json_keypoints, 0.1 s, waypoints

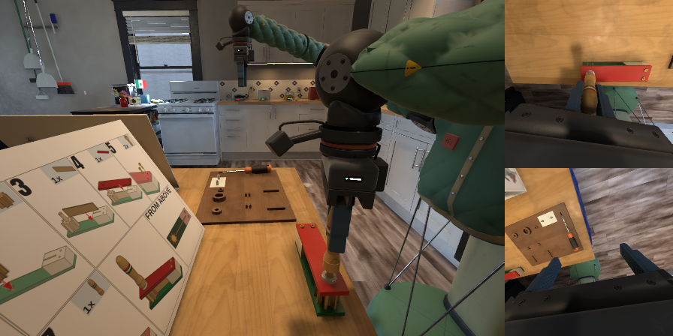R 803 -254 335, 0 0 -100, 0 -100 0, 110. L 615 392 129, 0 3 -100, -16 -99 -3, 23. Camera 714 663 327, 6 -94 -34, -100 -6 -1
{"right": {"points": [802.8, -253.8, 454.5, 802.6, -189.1, 334.4, 802.6, -319.1, 334.7]}, "left": {"points": [614.7, 388.2, 248.6, 611.3, 370.5, 128.0, 618.3, 412.7, 129.2]}}

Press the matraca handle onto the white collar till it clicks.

{"right": {"points": [802.2, -253.2, 455.0, 802.1, -188.4, 334.9, 802.1, -318.4, 335.1]}, "left": {"points": [614.5, 388.2, 246.2, 613.1, 381.7, 126.0, 616.3, 401.5, 126.6]}}
